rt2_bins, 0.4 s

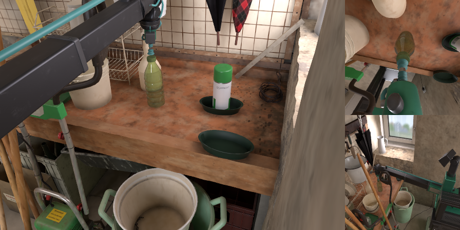R 99 980 965, -9 1 -100, 90 43 -7, 0. Camera 529 153 1364, -33 74 -59, 93 36 -6

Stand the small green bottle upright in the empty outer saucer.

0 128 128 119 128 128 128 255
